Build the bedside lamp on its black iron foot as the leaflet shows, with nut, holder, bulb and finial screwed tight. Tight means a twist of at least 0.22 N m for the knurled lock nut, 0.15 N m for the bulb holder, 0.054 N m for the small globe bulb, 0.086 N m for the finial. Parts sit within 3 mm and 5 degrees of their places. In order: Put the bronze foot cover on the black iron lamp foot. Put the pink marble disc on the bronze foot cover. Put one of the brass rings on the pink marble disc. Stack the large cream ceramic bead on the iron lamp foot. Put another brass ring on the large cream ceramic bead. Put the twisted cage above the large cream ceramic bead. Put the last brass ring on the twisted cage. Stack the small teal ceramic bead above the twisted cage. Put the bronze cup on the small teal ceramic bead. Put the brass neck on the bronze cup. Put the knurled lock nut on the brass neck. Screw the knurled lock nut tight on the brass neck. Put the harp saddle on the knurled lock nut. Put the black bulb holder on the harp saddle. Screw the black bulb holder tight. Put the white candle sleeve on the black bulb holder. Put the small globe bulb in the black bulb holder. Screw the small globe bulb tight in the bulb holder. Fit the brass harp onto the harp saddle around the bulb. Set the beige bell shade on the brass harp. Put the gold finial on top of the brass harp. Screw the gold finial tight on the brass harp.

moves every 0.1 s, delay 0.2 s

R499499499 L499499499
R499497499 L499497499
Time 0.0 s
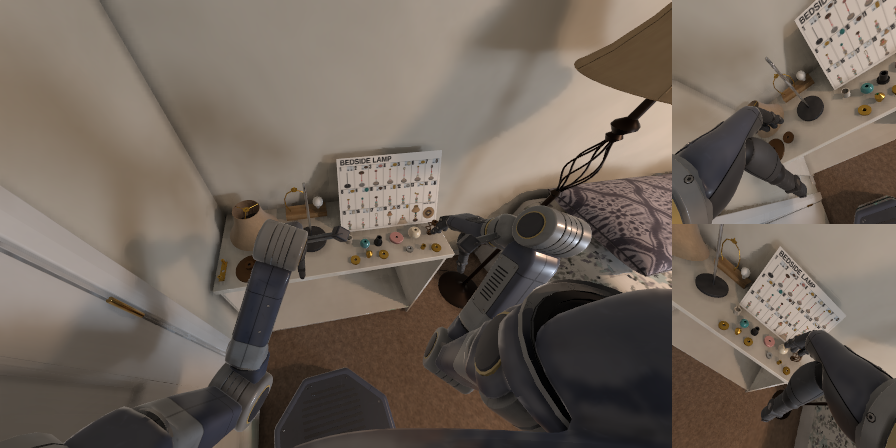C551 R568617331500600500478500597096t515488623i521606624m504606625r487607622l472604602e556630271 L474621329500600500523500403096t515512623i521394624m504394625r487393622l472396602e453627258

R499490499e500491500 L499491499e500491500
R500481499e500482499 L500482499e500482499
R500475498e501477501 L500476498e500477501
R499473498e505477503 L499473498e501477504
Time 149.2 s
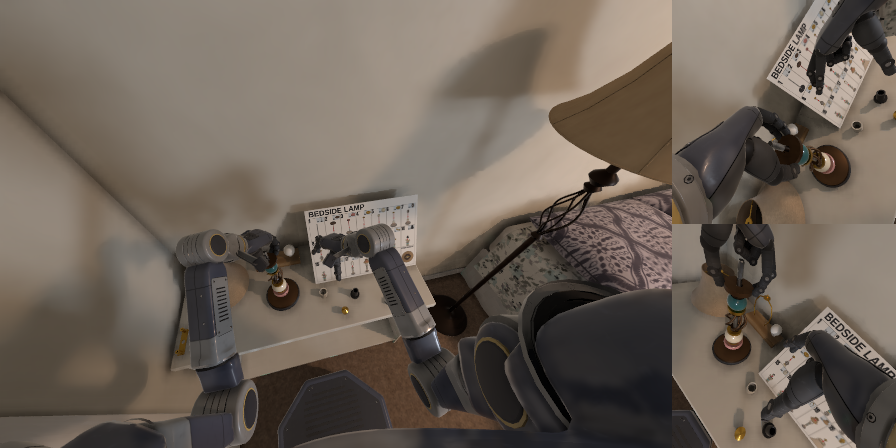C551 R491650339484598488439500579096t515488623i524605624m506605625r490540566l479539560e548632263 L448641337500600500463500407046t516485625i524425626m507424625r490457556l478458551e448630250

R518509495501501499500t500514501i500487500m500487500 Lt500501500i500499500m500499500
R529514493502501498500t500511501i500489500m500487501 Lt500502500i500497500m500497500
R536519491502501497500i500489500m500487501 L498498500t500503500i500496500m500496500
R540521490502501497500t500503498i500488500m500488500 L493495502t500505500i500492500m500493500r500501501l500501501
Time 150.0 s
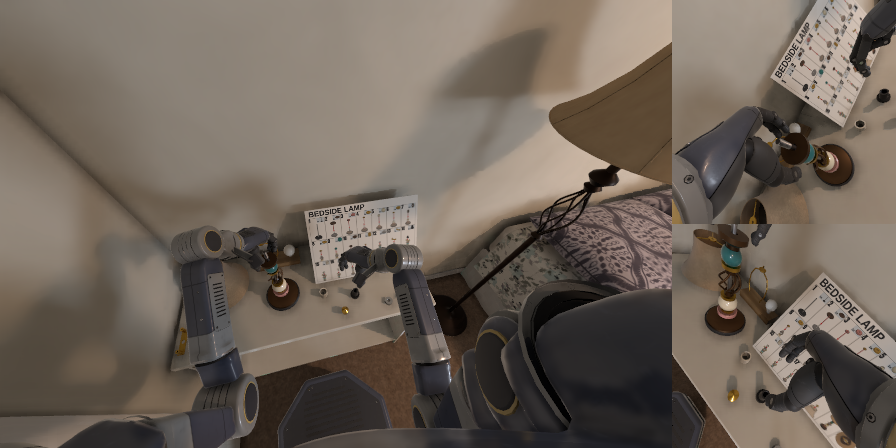C551 R512661334488599491441500581058t515506624i524580625m506579625r490540566l479539560e545631245 L445639338500600500463500407060t516492625i524417626m506417626r490459557l478459552e448629253

R542523490503502496500t500511500i500497500 L461498491499497496500t500499500r500500502l500501502
R542522489502502497500t500505499i500496499m500494499l500500499 L462509481499495494500r500500502l500500502
R542522490502501497500t499500500i500498500m500499500l500501500 L466518474498494493500r500500502
R542522490502501496500t500503499i500498499m500498499e490500502 L468521472498494494500r500500502
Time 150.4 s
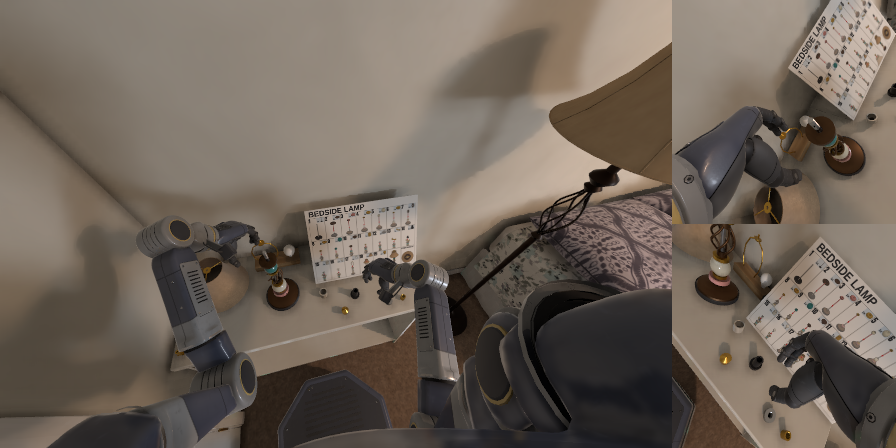C551 R528670330492600495442500582038t515518625i524571625m506571626r490540566l479539560e541630237 L433635339502600499464500407065t515493625i524413626m506414625r490460562l479460557e445627260

R541522491502502496500t501516497i499494499m500494498r500500498l500501498 L470522473498495494500r500500502
R538523495502502497500t500501500i500501500m500501500r499500500l500499500 L471521475498495494500r500500502l501501501
R530523501501501498500t500507499i500497500m500498499r500500499l500500499 L475518478498495495500
R519520507t499494502i501504501m500505501r500500501l500500501 L482513484499496496500
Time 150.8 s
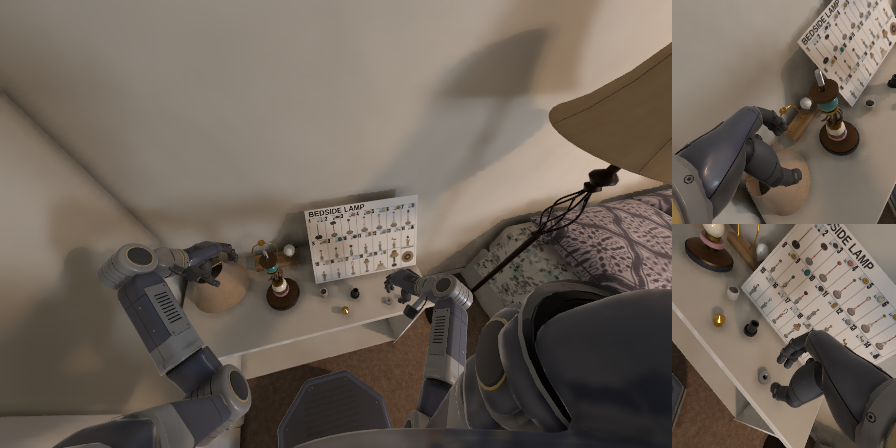C551 R550682326498600499445500584026t515525624i523567625m506567624r490540566l479540559e537629237 L416644327514599497473501404064t515493625i524413626m506414625r490460564l478460559e443629254

R510515509500500499500 L489508490499498497500
R504508505m500503501l500500501 L495503495
R501502501t500498500
L500500498
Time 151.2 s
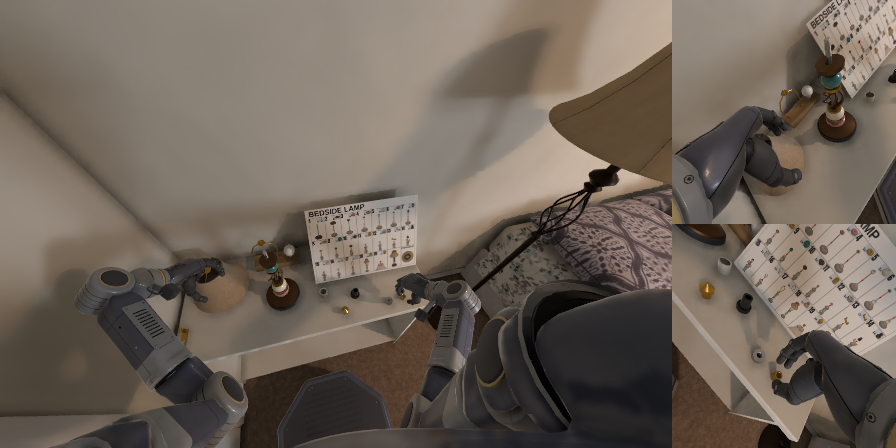C551 R559691329499600499446500584027t515526624i524568625m506568625r490540566l479539559e539631243 L408650320521598496479501402064t515493625i524413626m506414625r490460566l479461560e442630251

hold
hold
hold
R501504504
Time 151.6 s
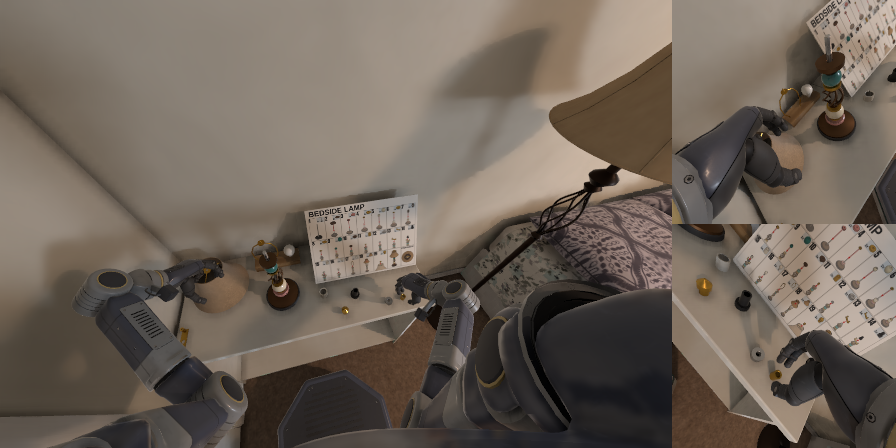C551 R559691329500600500446500584030t515525624i524569625m506569625r490540566l478539560e539631244 L408650320521598496479501402064t515493625i524413626m506414625r490460566l479461560e442630251

R502509508
R503513508
R503515506
R502515503
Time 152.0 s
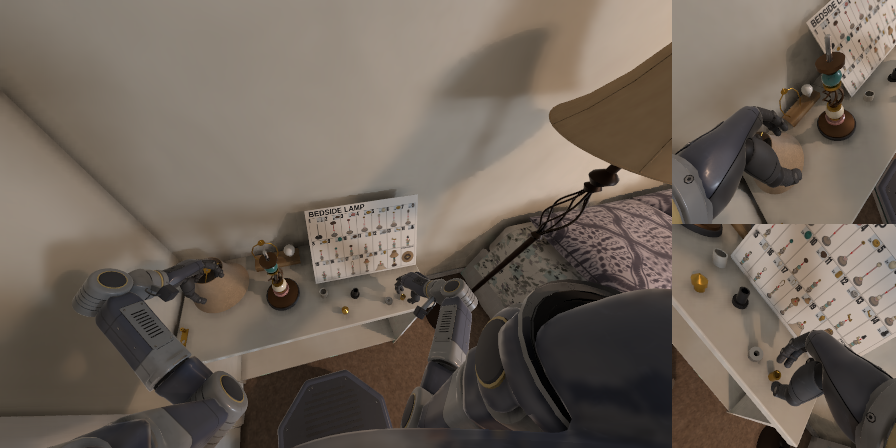C551 R560693331500600500446500584030t515524624i524569625m506569625r490540566l478539560e540631245 L408650320521598496479500402064t515493625i524413626m506414625r490460566l479461560e442630251

R500513501
R500508500
hold
R500500499
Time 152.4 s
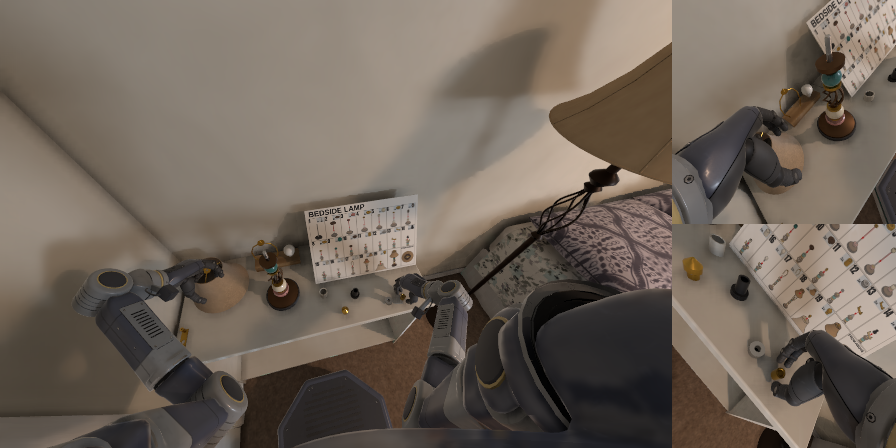C551 R560700333500600499446500584030t515524624i524569625m506569625r490540566l478539560e541632248 L408650320521598496479500402064t515493625i524413626m506414625r490460566l479461560e442630251

R500500499
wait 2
Rt500504500i500496500m500496500
Rt500505500i500495500m500495500
Rt500505500i500495500m500495500
Rt500504500i500495500m500495500
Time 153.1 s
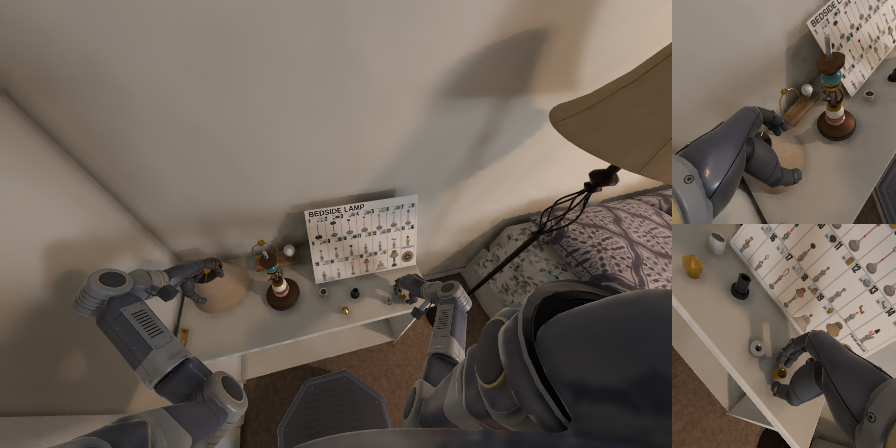C551 R560701333500600500446500584028t515525624i524568625m506569625r490540566l478539560e541632248 L408650320521598496479500402064t515493625i524413626m506414625r490460566l479461560e442630251

Rt500504500i500495500m500495500
Rt500504500i500495500m500495500
Rt500504500i500494500m500495500
Rt500499500i500494500m500495500
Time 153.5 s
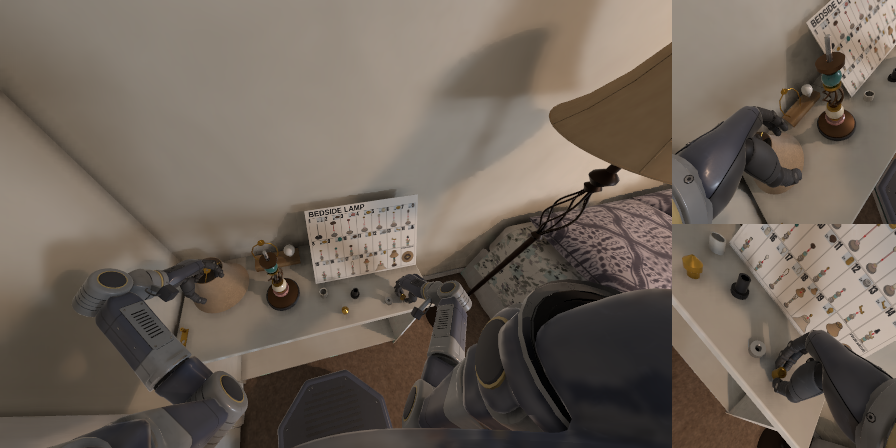C551 R560701333500600500446500584016t515531624i524562626m506562625r490540566l478539560e541632248 L408650320521598496479500402064t515493625i524413626m506414625r490460566l479461560e442630251

Rt500503499i499498499m500499499
Rt501508497i499498498m500498498r500500498l501500498
Rt502514496i499498498m500498498r500500497
Ri499496498m500496498l501500497
